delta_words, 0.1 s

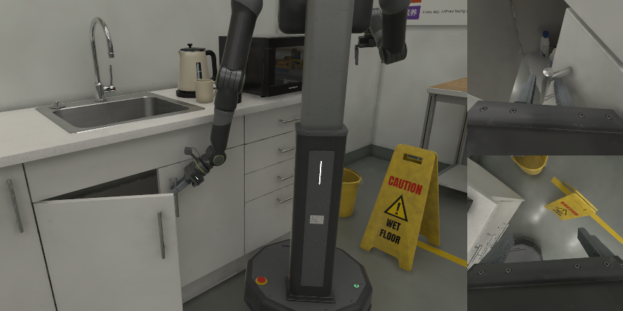R 659 191 1814, 10 99 12, 99 -8 -15, 110. L -235 599 1255, -78 61 -15, -19 0 98, 30. Camera 1246, 0 35 94, 100 1 0

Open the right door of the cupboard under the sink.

R right 0 L right 0 close 30
